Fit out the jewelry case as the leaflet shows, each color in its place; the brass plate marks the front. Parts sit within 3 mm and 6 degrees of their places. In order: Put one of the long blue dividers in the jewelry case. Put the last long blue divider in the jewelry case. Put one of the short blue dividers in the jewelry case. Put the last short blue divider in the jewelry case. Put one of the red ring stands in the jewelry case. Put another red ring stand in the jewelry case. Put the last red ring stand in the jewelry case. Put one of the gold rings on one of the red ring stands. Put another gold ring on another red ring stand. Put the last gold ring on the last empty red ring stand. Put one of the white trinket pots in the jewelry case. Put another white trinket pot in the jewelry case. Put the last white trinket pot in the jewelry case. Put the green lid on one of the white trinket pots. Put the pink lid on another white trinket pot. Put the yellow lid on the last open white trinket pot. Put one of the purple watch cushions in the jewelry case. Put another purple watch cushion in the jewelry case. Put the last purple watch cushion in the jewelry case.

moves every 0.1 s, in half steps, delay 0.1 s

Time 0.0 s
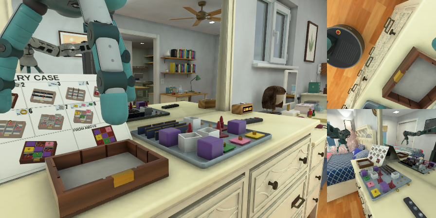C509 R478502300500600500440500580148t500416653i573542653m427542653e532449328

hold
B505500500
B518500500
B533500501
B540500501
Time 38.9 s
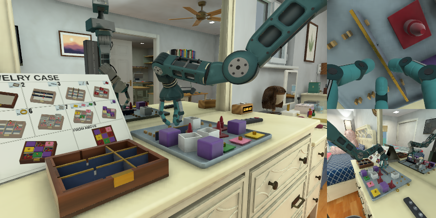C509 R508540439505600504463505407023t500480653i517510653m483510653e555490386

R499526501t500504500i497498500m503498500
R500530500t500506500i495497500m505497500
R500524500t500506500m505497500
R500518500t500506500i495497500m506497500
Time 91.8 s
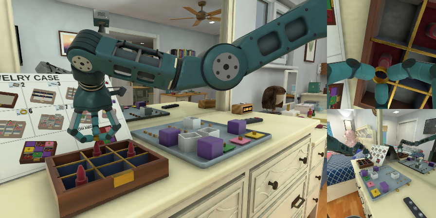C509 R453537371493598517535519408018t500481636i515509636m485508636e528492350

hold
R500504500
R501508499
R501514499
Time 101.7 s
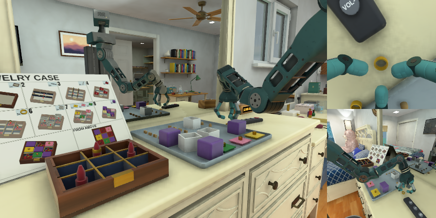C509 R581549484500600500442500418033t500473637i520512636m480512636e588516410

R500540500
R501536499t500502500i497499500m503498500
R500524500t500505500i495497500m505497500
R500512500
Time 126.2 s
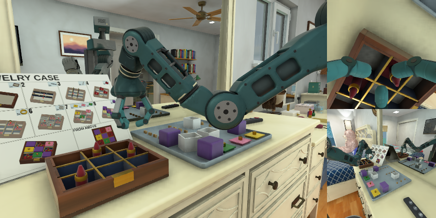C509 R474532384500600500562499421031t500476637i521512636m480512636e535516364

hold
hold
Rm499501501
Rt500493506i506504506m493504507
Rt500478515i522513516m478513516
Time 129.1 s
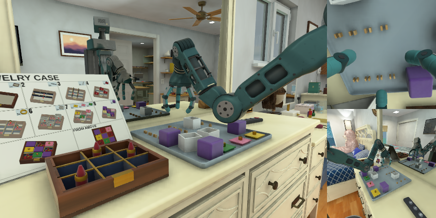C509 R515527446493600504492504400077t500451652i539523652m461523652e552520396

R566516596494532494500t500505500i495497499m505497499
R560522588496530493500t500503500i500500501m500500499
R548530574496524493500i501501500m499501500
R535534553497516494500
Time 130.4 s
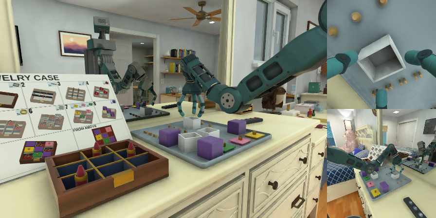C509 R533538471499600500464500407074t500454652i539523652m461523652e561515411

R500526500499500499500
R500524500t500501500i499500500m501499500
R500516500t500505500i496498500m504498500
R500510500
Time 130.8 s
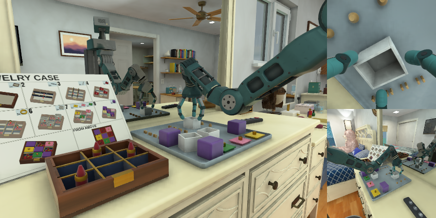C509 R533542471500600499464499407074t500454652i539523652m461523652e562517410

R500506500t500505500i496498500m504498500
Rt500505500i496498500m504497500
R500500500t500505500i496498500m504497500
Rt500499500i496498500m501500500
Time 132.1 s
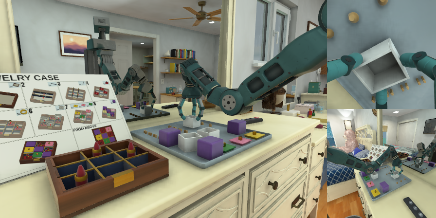C509 R532541471500600499465499407060t500461652i533519652m467519652e562517410

R467432471500488500500
R445432450500478500500
R429442432500470500500
R418454421500466500500
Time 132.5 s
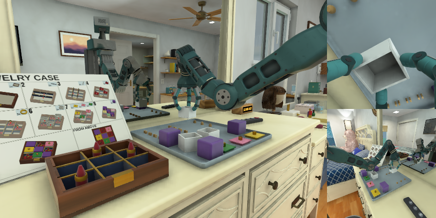C509 R524528464500600500475500403060t500461652i533519652m467519652e556512410

R413466414500462500500
R415474410500462500500
R416480406499462499500
R416484406499462501500m508494498
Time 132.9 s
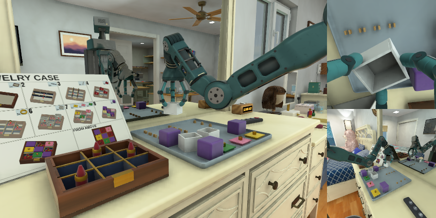C509 R507521446500600500502500400060t500461652i533519652m467519652e546510401

R417490404499460501500m508494498
R420494401499460501500i494496498m507494498
R424494400500462500500i494496499m507494498
R424496397500462500500i494496499m507494498
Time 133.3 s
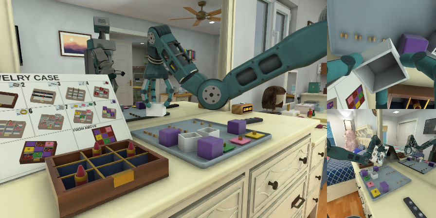C509 R490519425500600500530500405060t500461652i533519652m467519652e538508390

R427498397499462501500i494496499m507494498
R430500394499462501500i494496498m507494498
R434500393499462501500i494496498m507493498
R435500391499462501500i494496498m507493498
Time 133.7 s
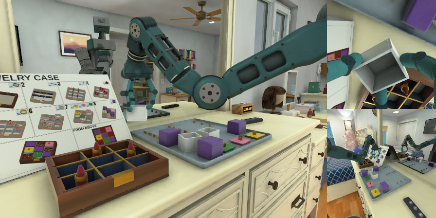C509 R474519403500600500555500417060t500461652i532519652m467519652e531506378

R438502391499462501500i494496499m507493498
R439502387499462501500i495496499m507493498
R444504385499464501500i495496499m507493498
R445506384500466503500i494496498m507493498
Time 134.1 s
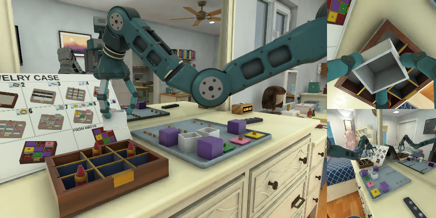C509 R461519380501600499576499435060t500461652i532519652m467519652e527503366

R451510389500466503500i494496498m507493498
R457510395499468501500i495496498m507493498
R464512410499474501500i495496499m507493498
R473514427499480501500i495496499m507493498
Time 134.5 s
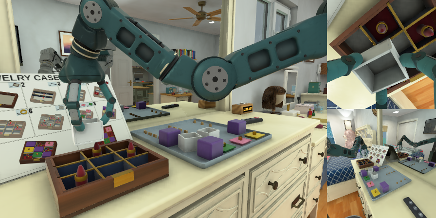C509 R451522355500600499590499456060t500461652i532519652m467519652e524496352

R483518454499486501500t500508498i495496499m507493498
R492518476i495496499m507493498
R498512493i495496499m507493498
Ri495496499m507493498
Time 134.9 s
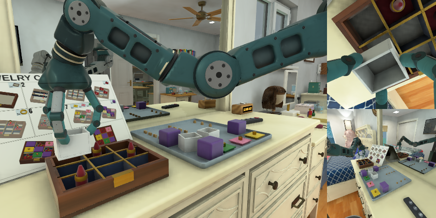C509 R448525348500600499593499462060t500462652i532519652m467519652e524496349

R499500501t500507498i495496499m507492498
Ri495496499m507492498
Ri495496499m507492498
Ri495496499m507492498
R501506501501498501500i495496499m507492498
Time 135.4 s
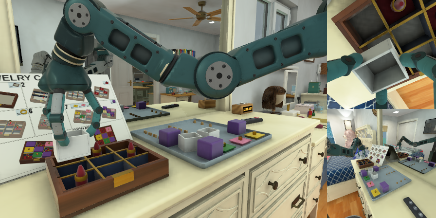C509 R448526348500600499592500462060t500462652i532519652m467519652e524496349

R501516501503498500500i495496499m507492498
R500526500i495496499m507492498
R500528500i495496499m507492498
R501528499i495496499m507492498
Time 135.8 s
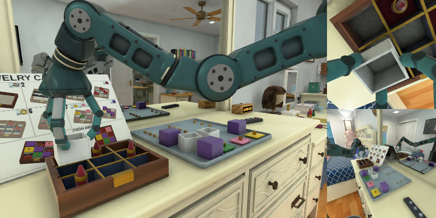C509 R448528348500600500593500463060t500462652i532519652m467519652e525497348

R500524500i495496499m507492498
R501524501i495496499m507492498
R501524501i496496498m507492498
R500526500i496496499m507492498
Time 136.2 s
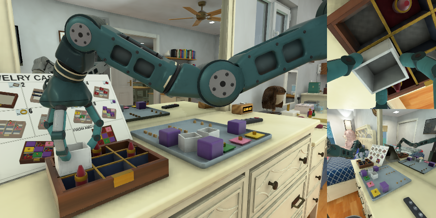C509 R448535348500600500593500463060t500462652i532519653m467519652e526501349

R500528500i496496499m507492498
R500526500i496496499m507492498
R501520499i496496499m507492498
R500514500i496496499m507492498
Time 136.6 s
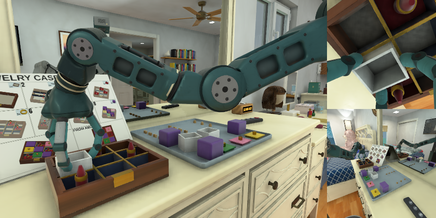C509 R448540348500600500593500463060t500462652i533519652m467519652e527503349

R500508500i496496499m507492498
R500504500i496496499m507492498
Ri496496499m506492498
Ri496496499m506492498
Ri496496499m506492498
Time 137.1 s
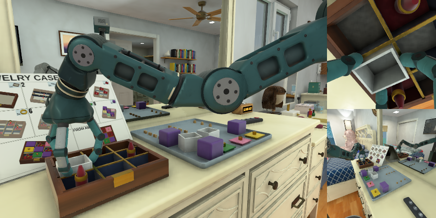C509 R448542348500600500593500463060t500462652i533519652m467519652e527503349

Rt500506499i496496499m506493499
Rt500503499i498498499m503497499
R500500500t500499500i501500500m499500500
R500498500
R500494500t500499500i502501500m498501500
R500486500t500498500i502501500m498501500
R500474500t500496500i503502500m497502500
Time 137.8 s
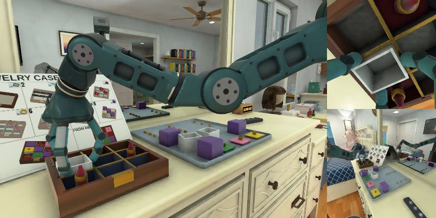C509 R448541348500600500593500463064t500460652i534520652m465520652e527503349

R509466505500502500500t500497500i504502500
R520462514500504500500t500499500i502501500m499500500
R542468532500510500500t500497500i504502500m497502500
R566474549500514500500
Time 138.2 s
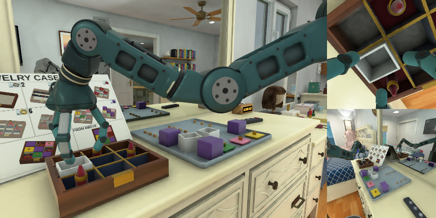C509 R451534350499600500592500461070t500457652i537521652m463522652e527503349

R583488560501518499500
R588498565500520497500
R579506556500520497500
R563512547500516497500
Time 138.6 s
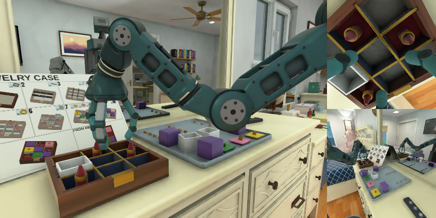C509 R467532362499600500586501449075t500454652i540523652m460523652e534514354

R543518530500512497500
R523518516
R510512507501502499500
R503506503
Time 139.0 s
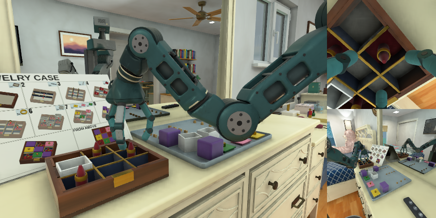C509 R475535368500600500582500443076t500454652i540523652m460523652e539521357

hold
hold
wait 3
Re506494500
Re510488501
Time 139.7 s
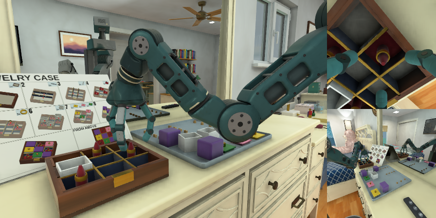C509 R475535368500600500582500443076t500454652i540523652m460523652e540521357

R500502500e513486501
Re513486501
Re514484500
Re516480501
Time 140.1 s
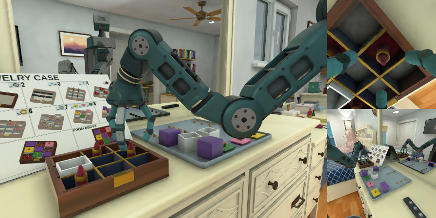C509 R475535368500600500582500443076t500454652i540523652m460523652e542519357

Re517478500
Re518476501
Re518474501
Re518472501
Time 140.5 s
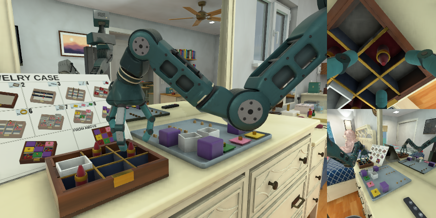C509 R475536368500600500582500443076t500454652i540523652m460523652e545514357

Re518472501
Re517470500
Re517470500
Re516468501
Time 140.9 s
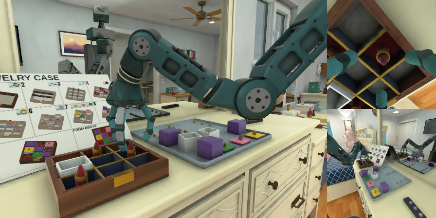C509 R475536368500600500582500443076t500454652i540523652m460523652e549508357

Re516468501
Re514468500
Re511472500
Re508476500
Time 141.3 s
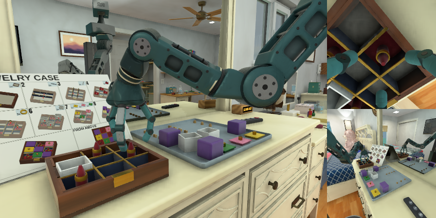C509 R475535368500600500582500443076t500454652i540523652m460523652e552500357

R501498501e507480501
Re506482500
hold
Re503492500
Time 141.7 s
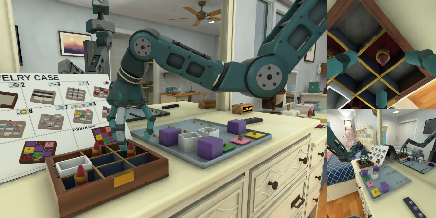C509 R475535368500600500582500443076t500454652i540523652m460523652e553497357

hold
hold
R500500500
hold
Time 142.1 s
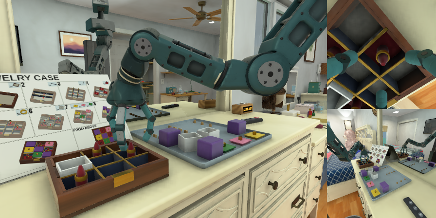C509 R475535368500600500582500443076t500454652i540523652m460523652e554496357

hold
R506488503500504500500
R513478510500508500500
R533474523500520500500
R553476540500534500500
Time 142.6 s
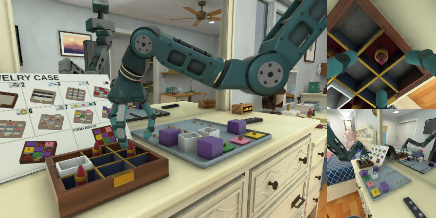C509 R476533369500600500581500441076t500454652i540523652m460523652e554496358

R572482552500546500500
R582488559499554499500
R586494560499558499500
R585498562501560499500
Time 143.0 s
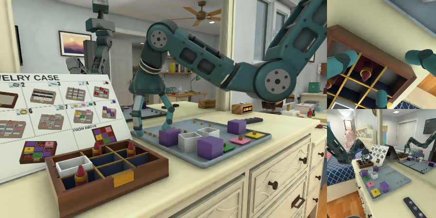C509 R490529378499600500560500420076t500454652i540523652m460523652e561500360

R583502560501560499500
R582506559500560497500
R578512555500556497500
R570516551500552497500
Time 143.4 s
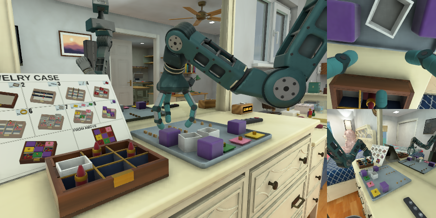C509 R507530391499600500520500402076t500454652i540523652m460523652e569504363

R555524541501542499500
R540530530501532499500
R523528516500518497500
R510522507499508499500
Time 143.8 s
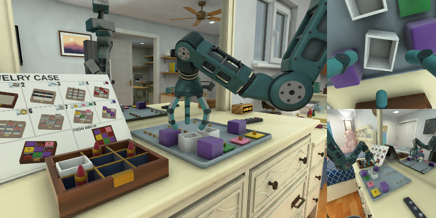C509 R519534400499600500489500401076t500454652i540523652m460523652e575506365

R501514501500502500500
hold
hold
hold
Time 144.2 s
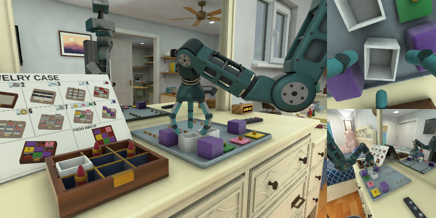C509 R521538401500600500486500401076t500454652i540523652m460523652e576506365

R500510500
R499522501
R500526500
R500522500t500503500i498499500m502499500
R500514500t500505500i496498500m504498500
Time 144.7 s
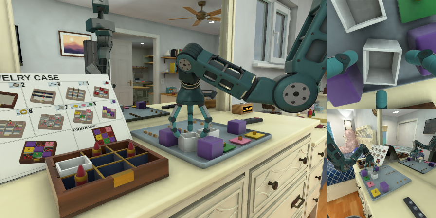C509 R520542401500600500486500401075t500454652i540523652m460523652e577507365

R500510500i496498500
Rt500505500i496498500m504498500
Rt500505500i496498500m504498500
Rt500505500i496498500m504498500
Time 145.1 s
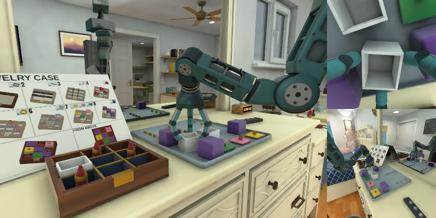C509 R520543401500600500486500401066t500459652i536521652m464521652e578507365

Rt500499500i501500500m504498500
Rt500501500i498499500m501499500
Rt500505499i493496499m505497499
Rt500509498i490494498m507496498
Rt500508498m508496498
R500498500i492495498
R500488500
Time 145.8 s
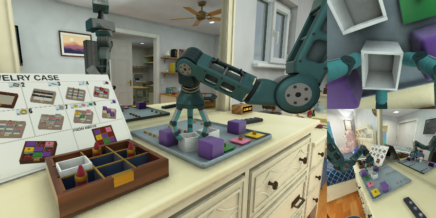C509 R520543401500600500486500401060t500462652i534520653m467519652e578507365

R499476499i492495498
R491456495501498501500i492495498
R479440488501494501500
R454434473502490504500
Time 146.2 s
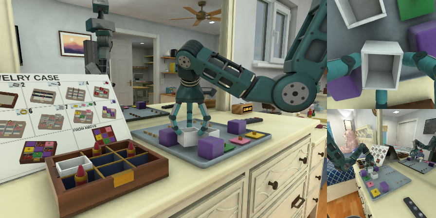C509 R519537400499600500487500401060t500462652i534520653m467519652e576506365

R428440456502486507500
R410454441502482510500
R398466430502482510500
R398478422502482507500
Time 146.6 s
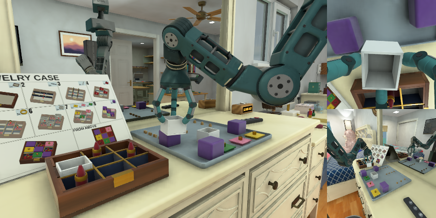C509 R504526390494600501498501400060t500462652i534520653m467519652e565502364

R400486413502484507500i492494498
R407492406502484504500i492494498
R416496400500486500500i492494498
R427500397500486494500i492494498
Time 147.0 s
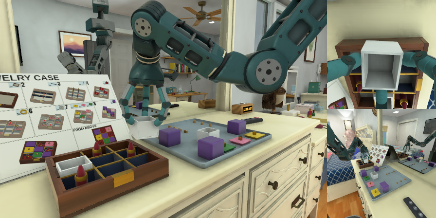C509 R483523372491600502509503400060t500462652i534520653m467519652e552494356

R443502398498488490500i492494498
R458502410498490490500i492494498
R474504428497492492500i492494498
R489506454497494494500i492493498
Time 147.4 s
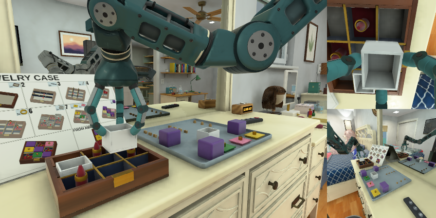C509 R472524350499600501518501402060t500462652i534520653m467519652e539481345

R495508476i493493498
R498506490499500499500i493493498
Ri493493498
Ri493493498
